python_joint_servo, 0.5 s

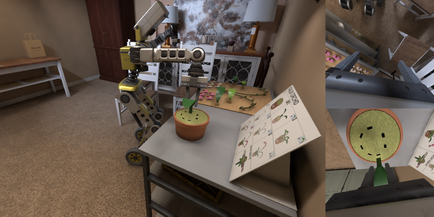R joints 125 75 -125 66 -101 92 -89, 398 -648 944, -7 -32 -94, 98 -22 1, 30. L joints 126 75 -90 130 -66 106 -122, 302 280 1045, 14 0 -99, 0 100 0, 110. Torso joints 331. Base. Camera 328 -1279 1244, -9 88 -46, 100 10 0
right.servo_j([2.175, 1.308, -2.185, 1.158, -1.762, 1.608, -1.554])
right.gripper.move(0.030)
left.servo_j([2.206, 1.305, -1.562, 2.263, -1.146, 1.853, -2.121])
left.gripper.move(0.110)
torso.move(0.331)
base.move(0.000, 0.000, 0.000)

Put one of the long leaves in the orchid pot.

right.servo_j([2.150, 1.321, -2.191, 1.163, -1.771, 1.569, -1.577])
right.gripper.move(0.000)
